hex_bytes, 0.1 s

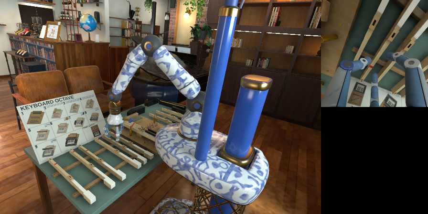R -216 581 911, 1 100 0, -61 1 -80, 48, tips 0 -17 147, 34 20 147, -34 20 146. Base. Camera 650, 3 38 92, 100 -8 0

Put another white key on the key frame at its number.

800806800800800800A9E800800800800800800800800800800800800
